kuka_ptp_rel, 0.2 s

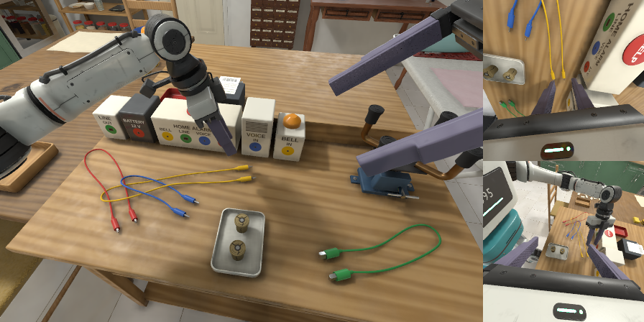R joints 73 45 -36 110 -61 88 -27, 382 -74 330, -8 77 -63, 99 12 2, 128. L joints 73 34 -63 87 81 -87 -19, 549 118 107, 13 -31 -94, 92 39 -1, 42. Torso joints 317. Base. Head 10 47. Camera 148 14 486, 67 12 -73, 18 -98 0

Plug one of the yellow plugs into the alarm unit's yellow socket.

R: PTP_REL {A1 -0.27, A2 0.11, A3 0.00, A4 0.16, A5 -0.08, A6 -0.13, A7 -0.13}
L: PTP_REL {A1 -2.72, A2 -1.59, A3 -1.83, A4 -1.69, A5 -2.69, A6 3.86, A7 -0.77}
L: GRIP(25.7)
SET_torso({t1 1.6})
